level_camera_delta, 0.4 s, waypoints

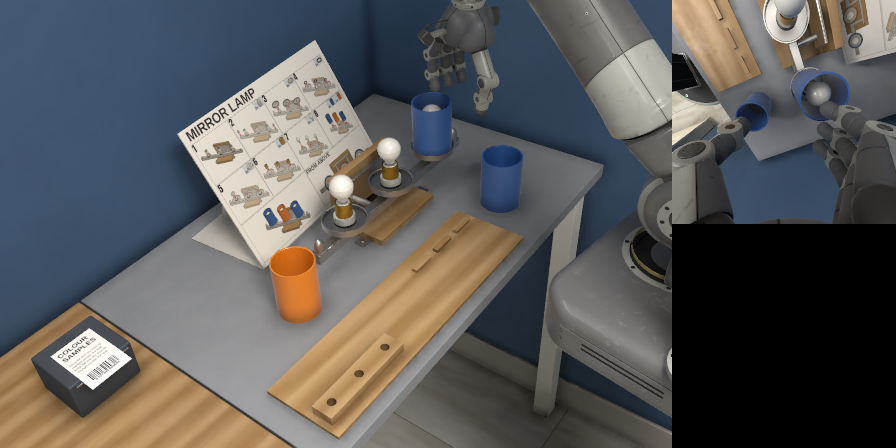R 181 710 1279, -2 100 4, -43 -4 90, 91, tips 0 -58 176, 30 56 178, 0 56 178, -30 55 178. Base. Camera 948, -6 62 78, 100 9 0

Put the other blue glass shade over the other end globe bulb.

R569537459499501499501t500500500i500500500m500500500r500500500 B500500500
